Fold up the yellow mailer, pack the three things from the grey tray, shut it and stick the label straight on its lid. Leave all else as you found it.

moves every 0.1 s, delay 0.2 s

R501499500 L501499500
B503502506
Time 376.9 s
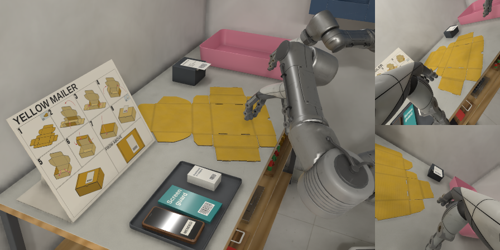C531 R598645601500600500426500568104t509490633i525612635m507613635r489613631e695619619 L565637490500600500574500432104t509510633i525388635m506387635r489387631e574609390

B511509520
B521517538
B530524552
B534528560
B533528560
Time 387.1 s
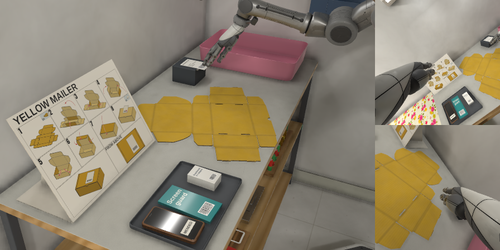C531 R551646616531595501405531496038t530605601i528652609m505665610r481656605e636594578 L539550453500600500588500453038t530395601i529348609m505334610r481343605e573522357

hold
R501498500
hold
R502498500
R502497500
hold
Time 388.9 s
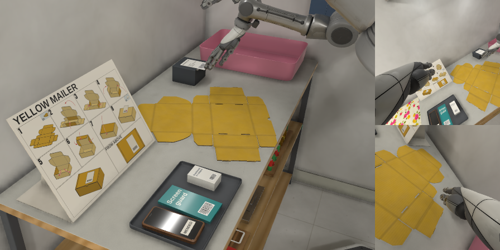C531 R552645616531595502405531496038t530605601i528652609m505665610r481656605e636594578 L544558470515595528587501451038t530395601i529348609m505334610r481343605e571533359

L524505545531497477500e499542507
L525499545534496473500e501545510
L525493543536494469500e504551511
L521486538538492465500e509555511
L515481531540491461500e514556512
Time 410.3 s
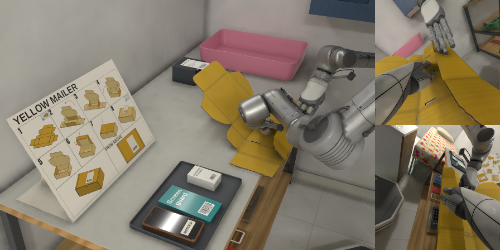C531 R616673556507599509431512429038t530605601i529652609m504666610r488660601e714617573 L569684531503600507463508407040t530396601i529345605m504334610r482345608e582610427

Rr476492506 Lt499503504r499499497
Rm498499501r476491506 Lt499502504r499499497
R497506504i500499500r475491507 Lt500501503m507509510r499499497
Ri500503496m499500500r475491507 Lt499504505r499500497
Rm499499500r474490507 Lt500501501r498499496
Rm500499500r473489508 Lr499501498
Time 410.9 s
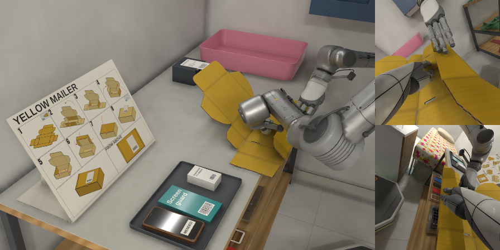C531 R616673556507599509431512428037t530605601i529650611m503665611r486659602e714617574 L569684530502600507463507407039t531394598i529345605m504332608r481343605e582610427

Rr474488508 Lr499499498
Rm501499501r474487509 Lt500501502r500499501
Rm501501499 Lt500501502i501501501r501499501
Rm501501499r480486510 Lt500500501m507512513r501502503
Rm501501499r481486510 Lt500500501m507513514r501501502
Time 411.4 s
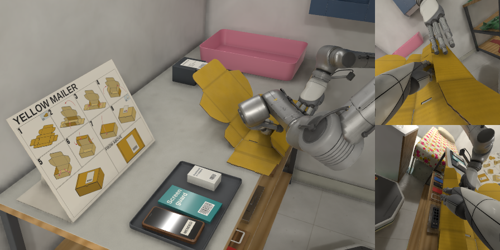C531 R616673556507599510431512428037t530605601i528652609m504664611r478659602e713617573 L569685530503600507463507407039t531393597i528344604m504331606r480342603e582610427

Rm501501500r482485511 Lm507514514
Rr483485511 Lm507514515r500501502
Lt500500499i501501502m507515515r500501500
Rr484486511 Lt500501500m507516516r501500500
Lt499503503r500500499
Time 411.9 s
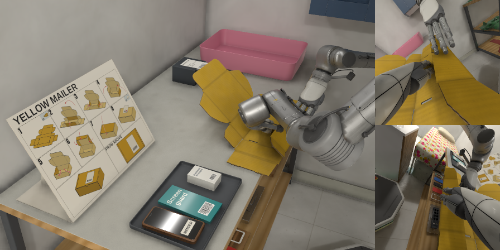C531 R616673556507599510431512428038t530605601i528652609m505666610r478658602e713617573 L569685530502600507463507407038t531392597i529344604m504331606r481343604e582610427

Rr485486512 Lt499503505i501501501m507518517r500502502
Lt500501502m507518517
Rr486485513 Lm507519518r500501501
Rr486484514 Lt499503504i501500499
Rr487483515 Lt499504505m507520518
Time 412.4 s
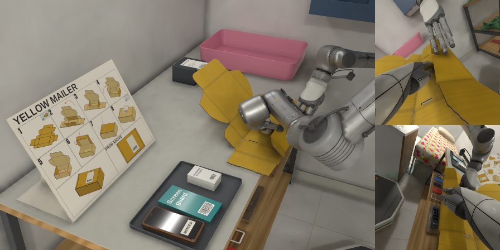C531 R616673556507599510431512428038t530605601i528652609m505666610r478659602e713617573 L569685531502600507463507407038t531393598i529345605m504332608r481344605e582610427

Li500501500
Rr488483515 Lm507520518
Li499500500m507520518
Lt499504505
Rr488483514 Lm507521519
Lt499505505
Rr489483515 Lt499505506
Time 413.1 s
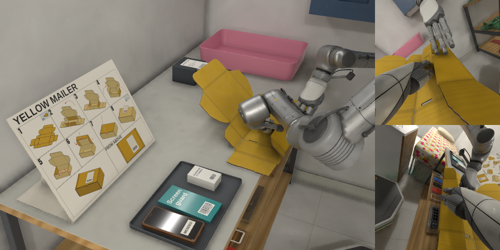C531 R615672556507599510431512429038t530605601i528652609m505666610r479658604e713617573 L569684531503600507463508407038t531393599i529345604m504333609r481344605e582610427

Rr489482515 Lt498506507
R501506505 Lm508522519
R508494507r489481516 Lm508522519
R518478510502506494500 Lt498507507
R527470506501508495500 Lt498507508m508522519
R533470499500510497500r497490507e530494492
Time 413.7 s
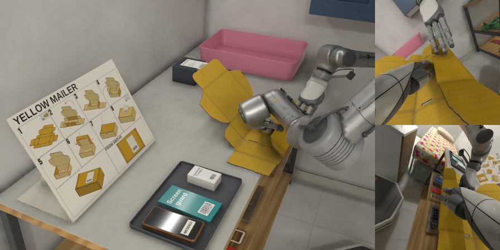C531 R617670558508599510430513430038t530605601i528652609m505666610r475649612e716616575 L569684531503600507463508408038t531394599i529345604m504334609r481344605e582610427

R537475497500511498500r500501499 Lt499505506m507522520
R540481501500511499500r502505496 Lt498507508
R542488508500510499500r502509493
R543493514500510499500r506512490 Lm507521518
R543496517500509499500r507511491e544479489 Lt498507508
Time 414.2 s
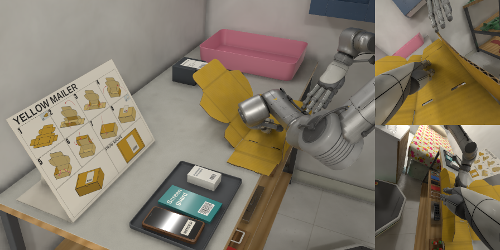C531 R638656560511599508419514444038t530605601i528652609m505666610r472644616e737610571 L569684531503600508463508408039t531395600i529345604m505334611r481344605e582610427

R540497517500509499500r507508493e540479488
R528498511500506499500r504504496 Lt498508508
R514499505501503499500
R504499501
Lt498507508m507520517
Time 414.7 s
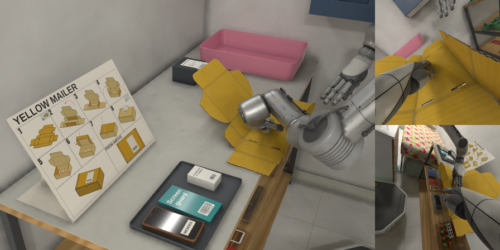C531 R654654567513599507412514454038t530605601i528652609m505666610r481656606e754601567 L569684531503600508463508408039t530396601i529345604m505335611r481344605e582610427

Lt498506507
R500500499
Lt498506507
Re497509487 Lt499505507m507520516
Re492519470
Re488524461 Lm507519516
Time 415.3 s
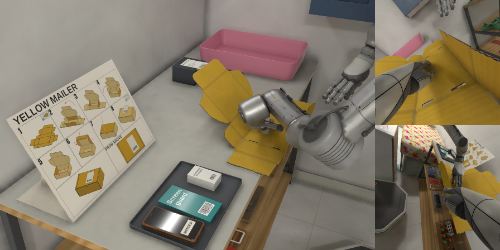C531 R654654567513599507412515454038t530605601i528652609m505666610r481656605e754602565 L569684531503600508463508408039t531395600i529345604m505335611r481344605e582610427

Re484524459 Lt498507507m507520517
Re481523459
Re477521459 Lm506520517
Re477518463 Lt498508509
Re484511478 Lt498509510m506520518
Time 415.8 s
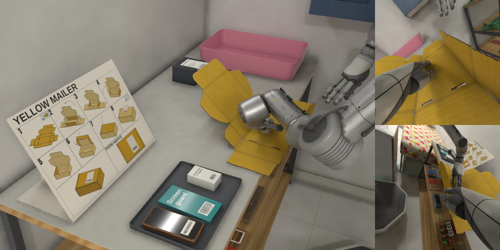C531 R654654567513599507412515454038t530605601i528652609m505666610r481656605e746614543 L569684531503600508463508408039t530396600i529345604m505335610r481344605e582610427

Ri500499500
Lt498508509
Ri500504495
Lt498507508m506519517
R501501500500502500500i501506493 Lt498506507
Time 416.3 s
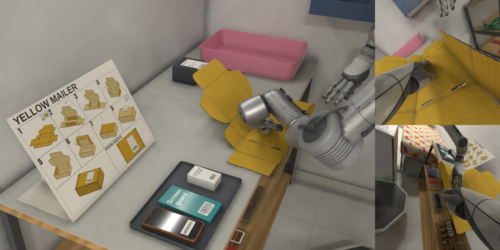C531 R654654567513599507412515454036t530605601i528649612m505666610r481656605e742617538 L569684531503600508463508408040t530396600i529345604m505335611r481344605e582610427

R504505501500508501500 Lt499505506
R508509501499513501500
R509513502500515501500i500499500 Lt499503504
R507518502500514501500
R502529504500509501500i500499500e506496494 Lt500501502
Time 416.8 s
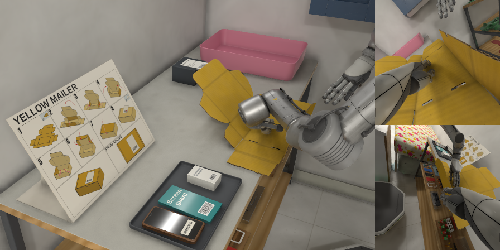C531 R656657568513599504407514466038t530605601i529652608m505666610r481656605e744616530 L569684531503600508463508408039t531395600i529345604m505334610r481344605e582610427

R497535508i501505493e503498508 Lt500500501
R489523516501501499500 Lt500499500
R481506522 Lt500499498
R476496523501500499500i500504495
R474494520501499498500 Lt500501501m505521518
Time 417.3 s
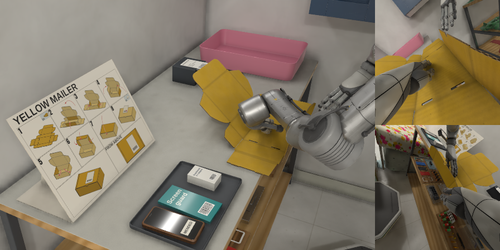C531 R653669574514599503404514477038t530605601i529652609m505666610r481656605e741617534 L569684531503600508463508408038t531393598i529345604m505333609r481344605e582610427

R471493516501499496500 Lt499502503
R468493511501498496500i500499500m500501498 Lm505522519
R466495507502495496500i500503496m498501498e464509522 Lt500500501
R466496503502493496500 Lt500501502
R467497497502490496500 Lt499502503
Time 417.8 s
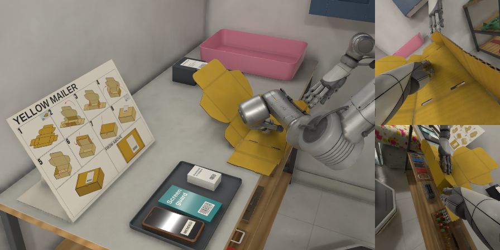C531 R639667581519598505405520475036t530605601i528650611m506664612r481656605e725622547 L569684531503600508463508408038t531394599i529345604m505334609r481344605e582610427

R470497492502488496500 Lm505522519
R476496483502486496500i501504494
R482496479502487496500i502505494
R491497485501492497500i502505493m501500500 Lm505523519
R497499494500497499500i502504493 Lt499503504
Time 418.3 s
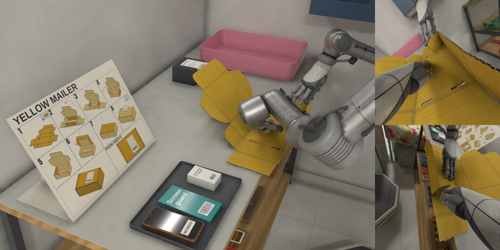C531 R624665577526596514416529455038t530605601i528652608m504666610r481656605e711624556 L569684531503600508462508408037t531393599i529345604m505334609r481344605e582610426

Ri502503494 Lm505523520
R502498500499502501500i502503494 Lt499504504
R504489502499508501500i502503494 Lt499504504m505523520
R507481504499515502500i501503493 Lt499505506
R508479506499518502500i501503493e503503485 Lt499503504
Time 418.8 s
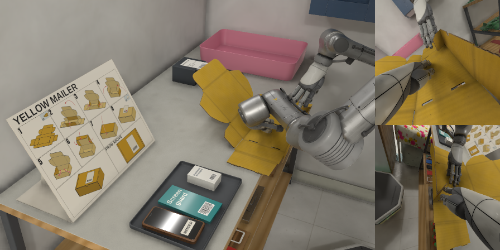C531 R623664575526595514416530455039t530605601i529654607m505666610r481656605e710624555 L569684531503600508463508408038t531394599i529345604m505334609r481344605e582610426

R507483512499516503500e502503489 Lt499504504
R503493527499510505500i500500499e501500503 Lt499505506
R499504542499505507500i499498504e502497516
R495511550498501508500i499498505e499495522 Lt499503504
R490515549498500509500i499498504 Lt499505506
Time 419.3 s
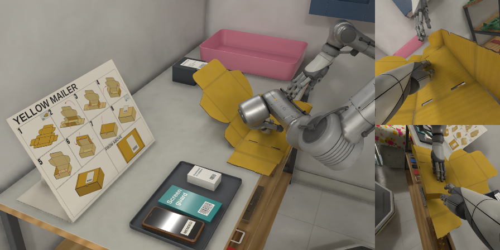C531 R625658586521598505405521477040t530605601i530656601m505666610r481656605e712624554 L569684531503600508463508408038t531394600i529345604m505334610r481344605e582610427

R481519545499500510500i500500501 Lt498506506
R474523540499500510500 Lt498506507
R471525537499500509500
R472528534499500510500 Lt499505506m506522519
R474535525499500511500 Lt498506507
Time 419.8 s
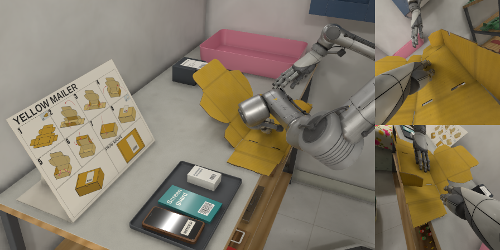C531 R616667607507600500403506476039t530605601i529655604m505666610r481656605e704621566 L569684531503600508462508408038t531395600i529345604m505335610r481344605e582610426

R477538515499500512500e476500504
R484529502499500509500
R490515491500500505500 Lt498507507
R492505483
R493499479
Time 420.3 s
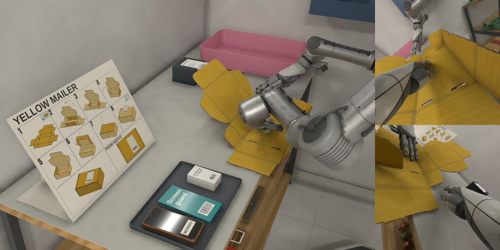C531 R604683616490599496403490477039t530605601i529655604m505666610r481656605e695621568 L569684531503600508462509408038t531394600i529345604m505335611r481344605e582610426

R501491481501500499500 Lt498508509
R510482485501500498500 Lt498509510
R515477481501499496500 Lm506521518
R517476475501499494500
R515477470502499491500i505501499e511504484 Lt498508509
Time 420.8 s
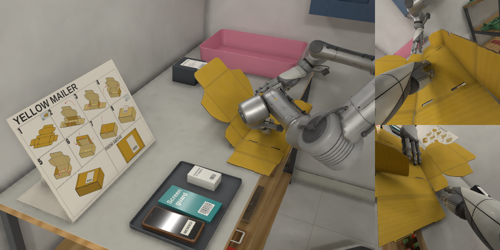C531 R605679608491600498403491477039t530605601i525654605m505666610r481656605e700623561 L569684531503600508462509408040t530396601i529345604m504335611r481344605e582610426

R511479467503499489500i505500499
R503480465503499487500 Lt498507509
R495483464503499486500 Lm506520517
R485486465502499486500i502499501 Lt499505506
R481490469502500487500i501499501e476499510 Lt499505505
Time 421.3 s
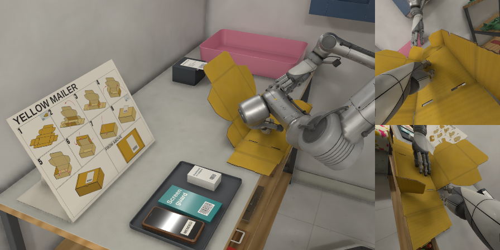C531 R611668592508600502403508477039t530605601i530654604m505666610r481656605e702625554 L569684531503600508463508408039t531395601i529345604m505335611r481344605e582610426

R486494481502500491500i501499501e485497513 Lm506519517
R500499496501499497500i499501499m501500500 Lt499504505
R521501511499499503500i498501499 Lt499505506
R538502522498499506500 Lt499504505
R547501527498500508500m501501500 Lm506521518
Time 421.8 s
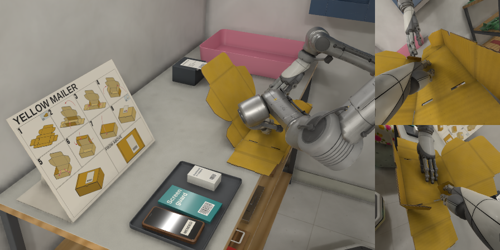C531 R609665584521598506405522477039t530605601i530654605m504665610r481656605e700625557 L569684531503600508462508408038t531394599i529345604m505334609r481344605e582610426

R549501526498500509500m500501500 Lt499503504
R550503518497499509500e548491494
R550507510497497509500m500501499e548490489 Lt499503503
R550510502497497510500m500502498e548488485 Lt499504504
R545510499498497509500e543487486 Lt499503503
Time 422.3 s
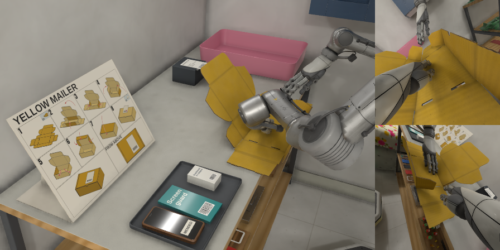C531 R633667595505600501403505474039t530605601i529654604m505666610r481656605e725620556 L569684531503600508463508408038t531394599i529345604m505334610r481344605e582610426

R529507498499498506500 Lt499504505m505521519
R513503499
R503501500 Lt499503504
Lt499502503
Lt500501502
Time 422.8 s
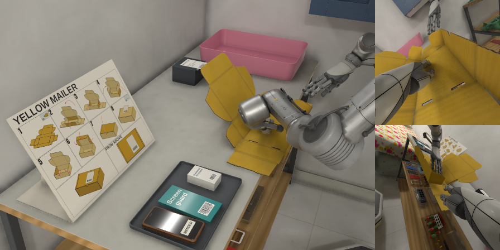C531 R646670595496600499404496472040t530605601i529654604m505667609r481656605e738616551 L569684531503600508463508408039t531395599i529345604m505334610r481344605e582610427

Lt500501501m505522519
Lt500500499
Lt500498498
Lt500499500
R499499499 Lt500501502
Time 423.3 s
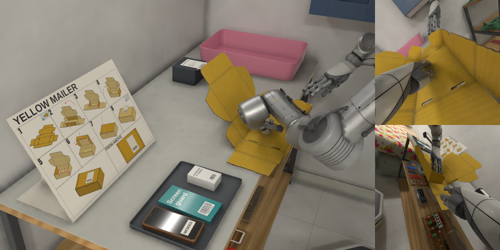C531 R646670595496600499404496472040t530605601i529654604m505667609r481656605e738616552 L569684531503600508463508408038t531394598i529345604m505334609r481344605e582610426

Lt499502503m505523519
R500499499 Lt500502502
Lt499502503m505523519
Lt499504505
R512508497499500502500 Lm505523519
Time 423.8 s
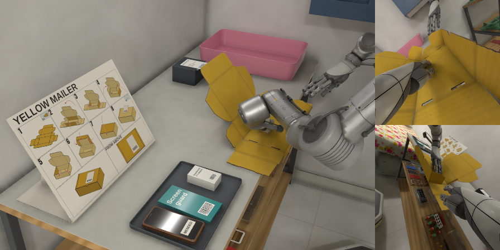C531 R646670595496600499404496472040t530605601i529654604m505667609r481656605e738616552 L569684531503600508463508408037t531393599i529345604m505334610r481344605e582610426

R529521493498500506500 Lt499502503
R539533490497500509500e525491478 Lt499503503m505523519
R537540490497500511500e518493480
R525546493497500510500e504499489 Lm505523520
R511551496498500508500e489506499
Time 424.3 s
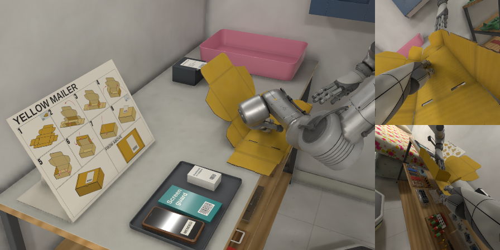C531 R660684592483598495406482472039t530605601i529654604m505667610r481656605e747613545 L569684531503600508463508408038t531394599i529345604m504335610r481344605e582610427

R494540501499500505500 Lt499502502
R480519507500500502500 Lt499504504m506523520
R472503510
R471498511500500500500
R479489509 Lt499505505
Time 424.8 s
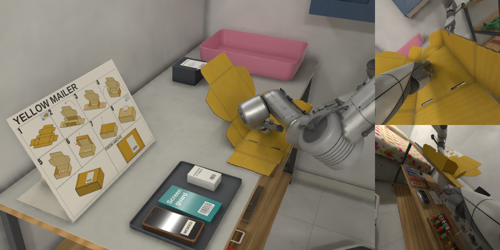C531 R653697594476597493407475472040t530605601i529654604m505667610r481656605e738617548 L569684531503600508462509408039t531395600i529345604m505334610r481344605e582610426

R489473505 Lt499504504
R495463499 Lt499504505
R493461494m500500499e510497494 Lt499504506m505523519
R485465489500500500500m500499500e503500493 Lt499503505
R478471484500500499500i500499502m500501498e496503492 Lt499503504
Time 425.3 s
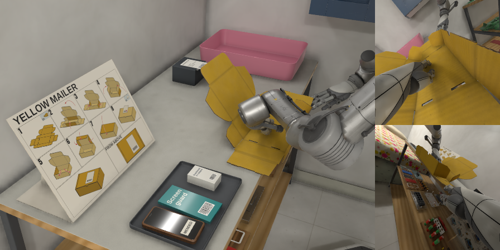C531 R647683595476597493407475472038t530605601i529653606m505665612r481656605e739616549 L569684531503600508463509408039t530396600i529345604m505335611r481344605e582610426

R473476480501500498500i499501500e491506492
R471480478501500497500i499502498m500503496e487508490 Lt499503504m506521518
R471484475501500495500i500504496e482509489
R471488472502500492500e478510489
R472491469503500490500i502503496e474511488 Lt499504505
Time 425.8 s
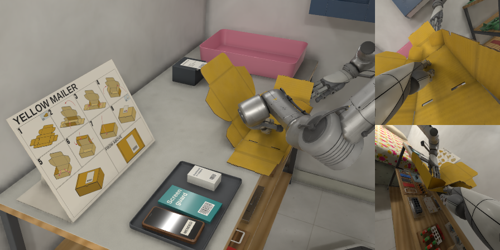C531 R635673586481598494406481472037t530605601i527653607m505663614r481656605e734619544 L569684531503600508462509408038t531395600i529345604m505335610r481344605e582610427

R474493467504500487500i502502498e471512486 Lt499505506
R480496474503500489500i501502497e475509490
Ri499501498e485505495
R503497507501500497500
R519492526 Lm506521518
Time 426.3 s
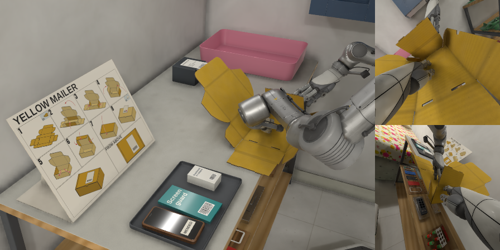C531 R626669573496600498404496472037t530605601i530653606m505662614r481656605e724624539 L569684531503600508463508408038t531395600i529345604m505335611r481344605e582610427

R528486538501499497500i499502497 Lt498506507
R531481540501498496500i500501499e516489533 Lm505521518
R525474538502496495500i500500501e510489537
R518465535502494493500i500499502e504487543
R508458527503493491500 Lt498507507
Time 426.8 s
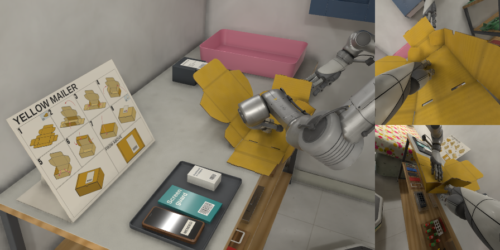C531 R638659593502600501405502467038t530605601i529656603m505662614r481656605e731619553 L569684531503600508463508408038t531395600i529345604m505335611r481344605e582610426

R500455515503492490500 Lm505520517
R491454500504492489500 Lt498507508
R483452488505492488500 Lt498508510
R478452482506492488500e470480554 Lt498507509
R477453481506492489500e471466566 Lt498506507
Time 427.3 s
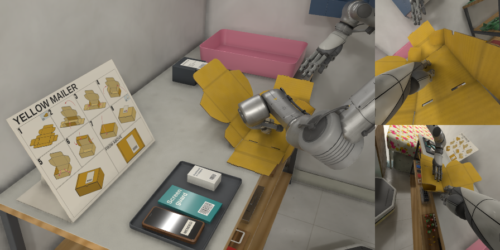C531 R636636596520597511413522456038t530605601i528655604m505662614r481656605e724613576 L569684531503600508462509408039t530396601i529345604m505335611r481344605e582610427

R484465486504494491500e478465556 Lt499506506
R493482492501497495500e487477533 Lt498507507m506519516
R498494496499499498500e496489514
Lt498508510
Lt498509510
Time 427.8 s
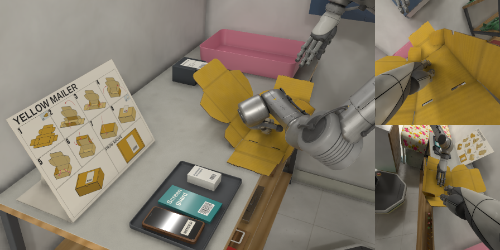C531 R631623591529594518420534451038t530605601i528655604m505662614r481656605e715600598 L569684531503600508462508408039t530396600i529345604m505335610r481344605e582610426

Lm505519516
Lt498508509
hold
Ri500499501m500502498 Lt498507508m506519517
Rt497488511i498494507m499496503r500498503 Lt498506507
Rt490456530i493481518m499446523r501474519 Lt499505506
Rt484420535i490470523m500399504r505418518 Lt499504505m505518517
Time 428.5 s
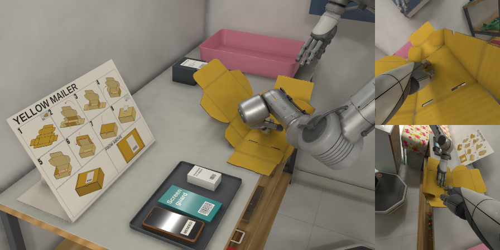C531 R631624591529594517420534451038t530604602i528654605m505663614r481656605e715600598 L569684531503600508462508408039t530396600i529345604m505335610r481344605e582610427

Rt483409521i491465521m502401461r508395478 Lt499504505
Rt488429503m503445448r507425446 Lt499503504
Rt494461495r504472454 Lt499502503m505518516
Rt498483496m501497491 Lt500501502m505517516
Rm500499495r500500494 Lt500501501m505518516
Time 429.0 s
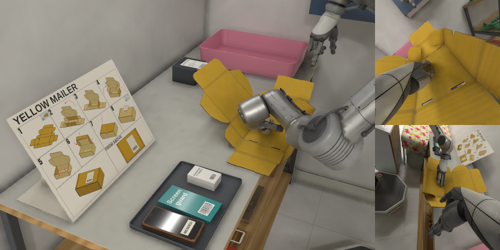C531 R631624591529594517420534451064t510500636i517614634m506548588r489544583e715600598 L569684531503600508463508408039t531395599i529345604m505334610r481344605e582610426

Rm500500496r500501496 Lt500500499m505519517
hold
Lt500501501m505520518
R493503494501499502500t501505500i500492501e498497503 L502503496t500501502
R480511483501498506500t502508501i500489502e494499503 L502492496t500501503m505521519
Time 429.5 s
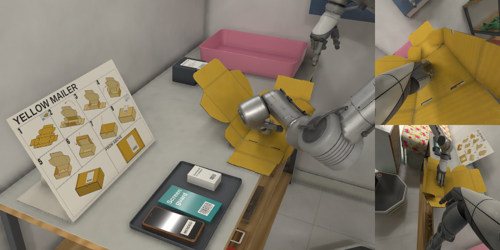C531 R631624591529594517420534451073t509490633i516613634m507547581r490544572e715600598 L569685531503600508462508408039t531394598i529345604m505333608r481344605e582610426

R470517475502497509500t502510501i500488501 L501481496t500500501
R465519471502497511500t502510500i500495500 L500473496t500500501
R464519470503497512500t501504500i500497500 L500469492495500501500m501513509
R465519470503497512500t501503500i500497500 L500468481496497501500m497496497
R466519470502496512500t500502500 L501471472496495501500m496486489
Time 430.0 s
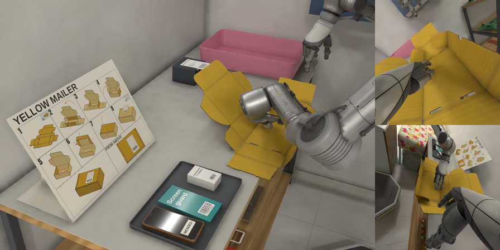C531 R615632580514597521418523448053t511504634i517599636m507547580r490544572e709605593 L569674529501600502462503408029t530395601i529345604m510354628r481344605e579608423

R465520470502496512500t500512500i500489500m500500498r500500498 L502473467496494501500m496485488
R465520471503496512500t500501500i499499500m500500499r499500500e484520472 L501473468497494501500m498489490
R464520471503497512500t500499500i500502500m500500501 L501473468497494501500m499493492
R465521472502497512500m500500501r500500501 L507477467496492501500
R466522473502497512500 L519486464496488500500
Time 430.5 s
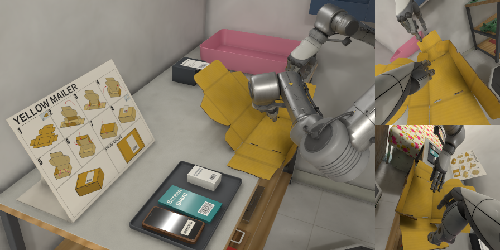C531 R596643565494597525418509443047t511507634i516594636m507547580r489544571e701615580 L570660513499600497472497404038t530395601i529345604m505337613r481344605e580605407

R473526477502497510500 L529493461496486500500
R484535485502498506500 L534496460497485500500
R493543493501499504500 L534496460497485500500
R498548498 L534496461496485500500
R501543499 L533496461496485500500
